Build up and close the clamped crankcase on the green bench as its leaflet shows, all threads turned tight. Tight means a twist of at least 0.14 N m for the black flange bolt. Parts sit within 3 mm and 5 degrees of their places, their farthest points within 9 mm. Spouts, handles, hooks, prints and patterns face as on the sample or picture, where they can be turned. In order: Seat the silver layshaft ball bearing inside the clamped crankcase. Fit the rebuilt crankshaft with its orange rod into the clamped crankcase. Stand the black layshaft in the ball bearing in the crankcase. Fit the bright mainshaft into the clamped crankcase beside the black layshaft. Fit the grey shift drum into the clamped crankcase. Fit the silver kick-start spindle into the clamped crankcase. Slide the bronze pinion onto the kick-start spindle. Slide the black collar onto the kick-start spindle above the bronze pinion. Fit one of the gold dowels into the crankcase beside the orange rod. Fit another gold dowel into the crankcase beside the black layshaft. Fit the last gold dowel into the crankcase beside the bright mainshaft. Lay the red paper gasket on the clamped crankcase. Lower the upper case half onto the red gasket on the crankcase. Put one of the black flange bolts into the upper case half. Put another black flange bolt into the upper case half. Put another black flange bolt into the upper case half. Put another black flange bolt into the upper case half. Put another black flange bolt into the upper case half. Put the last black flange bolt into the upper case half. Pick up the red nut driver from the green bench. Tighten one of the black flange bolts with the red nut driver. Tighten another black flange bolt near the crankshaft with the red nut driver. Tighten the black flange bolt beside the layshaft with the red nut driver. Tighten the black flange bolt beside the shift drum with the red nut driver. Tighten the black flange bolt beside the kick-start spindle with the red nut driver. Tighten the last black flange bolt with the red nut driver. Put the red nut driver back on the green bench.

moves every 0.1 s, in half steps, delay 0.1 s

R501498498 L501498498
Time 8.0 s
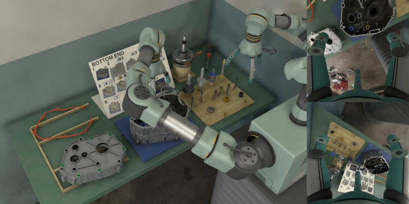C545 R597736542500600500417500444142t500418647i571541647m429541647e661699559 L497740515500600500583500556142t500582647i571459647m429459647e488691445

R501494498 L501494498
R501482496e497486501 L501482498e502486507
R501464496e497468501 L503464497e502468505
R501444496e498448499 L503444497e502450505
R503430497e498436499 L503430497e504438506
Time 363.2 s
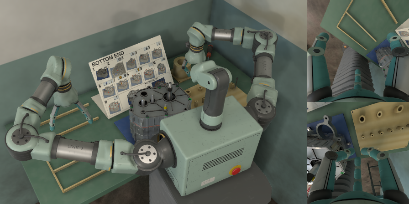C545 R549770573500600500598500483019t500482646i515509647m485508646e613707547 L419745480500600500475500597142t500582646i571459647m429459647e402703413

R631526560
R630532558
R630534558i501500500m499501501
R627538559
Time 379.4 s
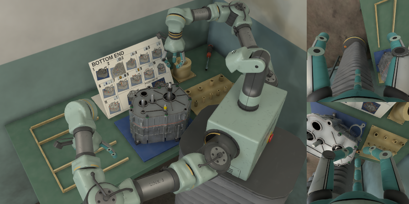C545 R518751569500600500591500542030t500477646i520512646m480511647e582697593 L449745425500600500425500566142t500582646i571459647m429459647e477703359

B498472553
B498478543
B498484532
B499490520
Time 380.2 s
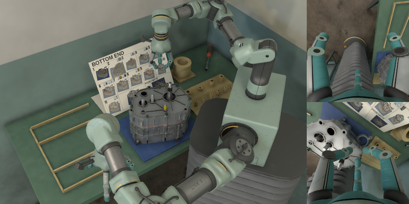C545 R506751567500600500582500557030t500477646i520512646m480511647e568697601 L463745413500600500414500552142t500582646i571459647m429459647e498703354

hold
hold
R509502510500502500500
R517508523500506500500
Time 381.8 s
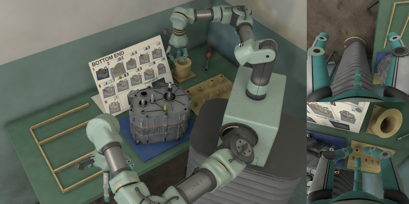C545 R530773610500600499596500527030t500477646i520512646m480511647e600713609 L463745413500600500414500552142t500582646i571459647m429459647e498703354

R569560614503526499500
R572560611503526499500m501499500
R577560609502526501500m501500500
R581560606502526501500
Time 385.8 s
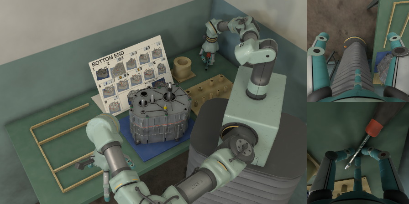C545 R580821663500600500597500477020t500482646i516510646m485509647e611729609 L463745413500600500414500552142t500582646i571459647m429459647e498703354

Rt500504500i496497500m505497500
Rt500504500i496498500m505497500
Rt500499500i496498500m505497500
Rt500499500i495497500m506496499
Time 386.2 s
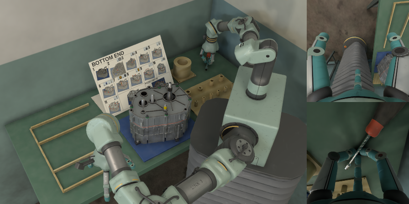C545 R580821663500600500597500478011t500486647i512507647m490507648e611729609 L463745413500600500414500552142t500582646i571459647m429459647e498703354

Ri500500499m506496499
Rt500504498i497498498m504497497
Rt500508497i494496496m507495495
Rt500511495i490494494m510493492
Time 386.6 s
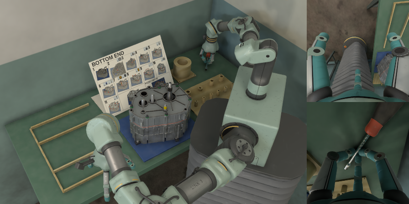C545 R580821663500600500597500478006t500485647i509505646m494505647e611729609 L463745413500600500414500552142t500582646i571459647m429459647e498703354

hold
hold
R497496486m508494494
R492496476500502500500
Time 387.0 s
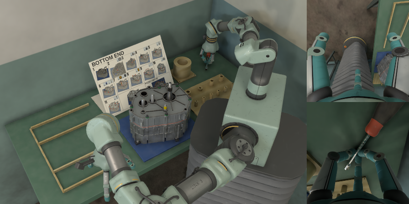C545 R580821663500600500597500478004t500486646i507505645m495504646e611729609 L463745413500600500414500552142t500582646i571459647m429459647e498703354

R486496461
R481494453500504500500
R479494446500504500500
R478494443500506500500
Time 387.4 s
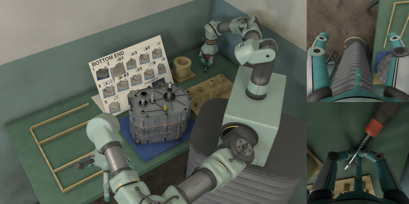C545 R577821657500600500597500476004t500486646i507505645m495505645e616727608 L463745413500600500414500552142t500582646i571459647m429459647e498703354

R478494443
R478496443500506500500
R478496443
R477496445500504500500
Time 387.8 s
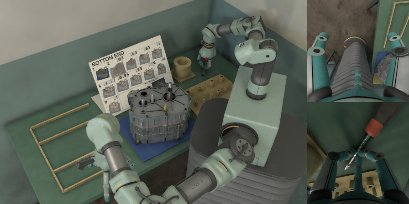C545 R574821648500600500596500473004t500486646i507505645m495505645e619726607 L463745413500600500414500552142t500582646i571459647m429459647e498703354

R480494450499504502500
R483494458499504502500
R489496471
R495496483
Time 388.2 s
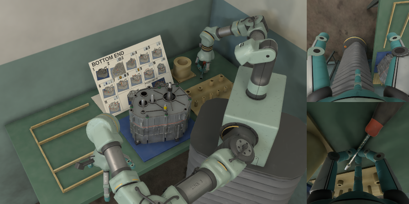C545 R571821641500600500596500471004t500486646i507505645m495505645e621726607 L463745413500600500414500552142t500582646i571459647m429459647e498703354

hold
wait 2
Rt500505498i496497498m504497498
Rt500499500i499500500m501500500
Rt500498500i501501500m499501500
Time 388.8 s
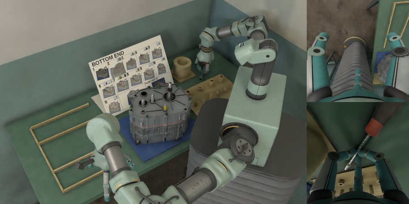C545 R571821641500600500596500471004t500486646i507505645m495505646e622726607 L463745413500600500414500552142t500582646i571459647m429459647e498703354

Rt500497500i503501500m498501500
Rt500497499i504502499m497502499
Rt500495500i506503500m491504500
Rt500498500i506503501m491504500
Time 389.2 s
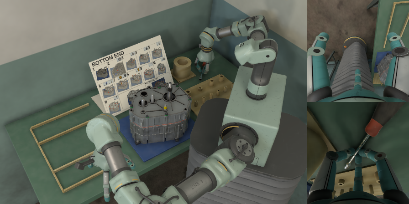C545 R571821641500600500596500471011t500482646i510507645m492506646e622726607 L463745413500600500414500552142t500582646i571459647m429459647e498703354

Ri505503502m492503501
hold
Ri502501501
R501492498t500499500i502501500m498501500
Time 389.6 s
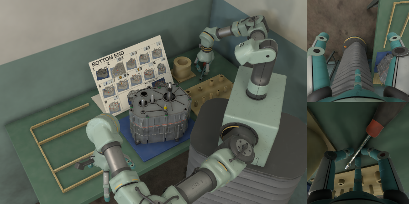C545 R571821641500600500596500471023t500480647i516510646m483510646e622726607 L463745413500600500414500552142t500582646i571459647m429459647e498703354

R501480498
R503462499t500497500i503501500m498501500
R503442499t500498500
R506436513503494499500t500497500i503502500m497501500
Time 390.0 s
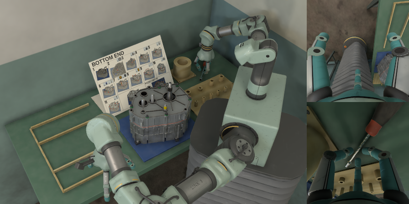C545 R571818641500600500596500471027t500478646i518511646m482511646e623725607 L463745413500600500414500552142t500582646i571459647m429459647e498703354

R512440538505482498500
R518458566510470495500t500497500i503502500m497502500
R524478587513460494500
R527492601513456492500t500496500i503502500m497502500
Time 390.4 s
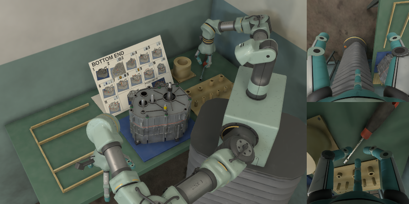C545 R573809649501600504599500483034t500475646i521513646m479513646e624724606 L463745413500600500414500552142t500582646i571459647m429459647e498703354

R529500606513452492500
R531502607514452490500t500497500i503501500m497502500
R528504604514452490500i502501500m498501500
R525502588513460492500t500498500i502501500m498501500e440510514
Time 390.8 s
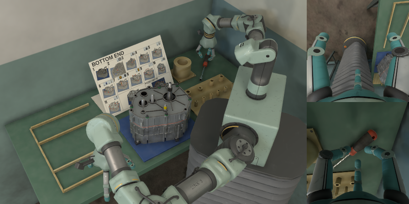C545 R577810666504599511600495509041t500472647i524514646m476514646e616725608 L463745413500600500414500552142t500582646i571459647m429459647e498703354

R520502567511470493500t500499500
R514498543508480495500
R508496524
R505496510503494499500
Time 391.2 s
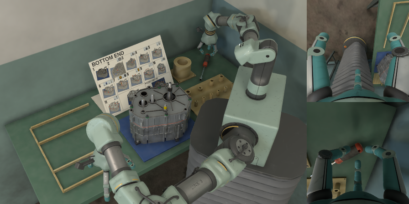C545 R580811675505599516597492521043t500471647i525515646m475515646e611726609 L463745413500600500414500552142t500582646i571459647m429459647e498703354

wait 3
R501496498
hold
hold
R503508499
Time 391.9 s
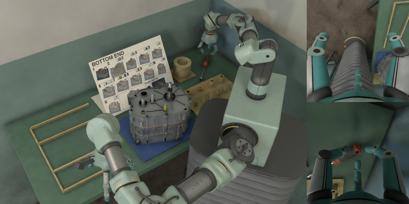C545 R580811676505599517597492523043t500471647i526515646m475515646e610727609 L463745413500600500414500552142t500582646i571459647m429459647e498703354

R505520498
R506532500
R506540500500502500500
R506536502
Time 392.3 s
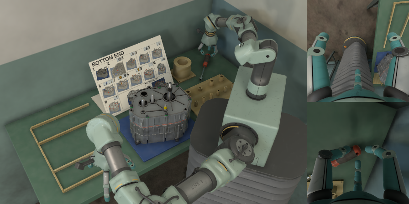C545 R580815676505599517597492523043t500471647i526515646m475515646e608729609 L463745413500600500414500552142t500582646i571459647m429459647e498703354

R506530502t500504500i497498500m503498500
R504518501t500512500i490494500m510494500
R503510499t500512500i490494500
Rt500512500i489494500m510494500
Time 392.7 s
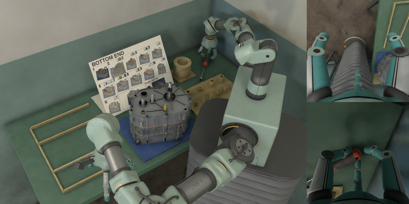C545 R581819677505599516597492522031t500477647i520512647m479512647e605731609 L463745413500600500414500552142t500582646i571459647m429459647e498703354

Rt500501499i499499499m502498499
R503500499t500501498i500500498m503496497
hold
hold
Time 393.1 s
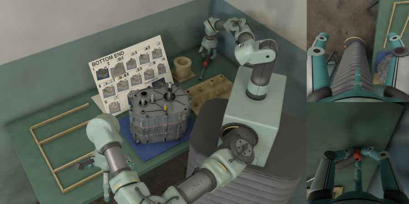C545 R581820677505599517597492522025t500479647i516509645m481512647e605732609 L463745413500600500414500552142t500582646i571459647m429459647e498703354

Rm502498499
R501496496
R501484496498500499500
R502468494
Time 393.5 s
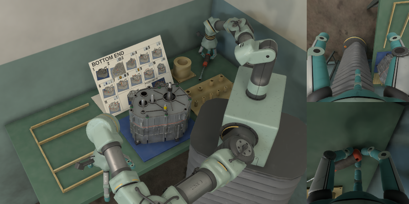C545 R581820677505599517597492522025t500479646i516509645m481512646e605732609 L463745413500600500414500552142t500582646i571459647m429459647e498703354

R500446494496500501500
R499426491493500502500t500503499i499500500m504496498
R498414489492500504500
R498408489490500503500
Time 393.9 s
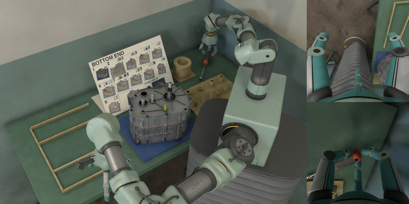C545 R581812676504599514597492522025t500479646i516509645m481512646e607729609 L463745413500600500414500552142t500582646i571459647m429459647e498703354

R498408489490500503500
R498408489490500503500
R498406489490500503500
R498406489490500503500
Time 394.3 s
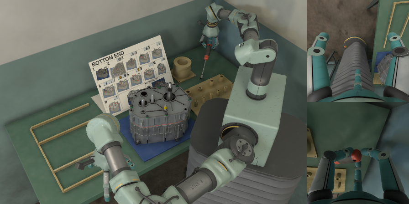C545 R580798675503600509597495523025t500479646i515509645m481512646e611724609 L463745413500600500414500552142t500582646i571459647m429459647e498703354

R500406489490500503500
R500408489
R500408489492500504500
R498410487490500503500
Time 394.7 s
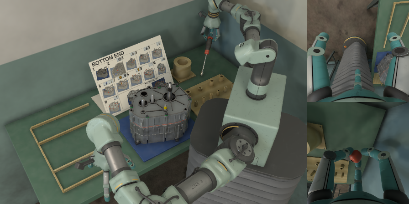C545 R580783673501600504597498523024t500479646i515509645m482512646e613719609 L463745413500600500414500552142t500582646i571459647m429459647e498703354

R497422480
R492440474
R492460469m502496499
R494476470
